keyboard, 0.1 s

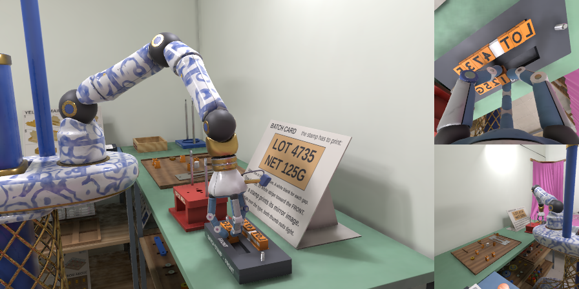R 25 363 818, 9 99 -11, -66 -2 -75, 14, tips 0 -18 146, 7 5 142, -16 10 147. Base. Camera 422, -1 18 98, 100 3 0

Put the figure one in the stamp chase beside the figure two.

> f2 x14
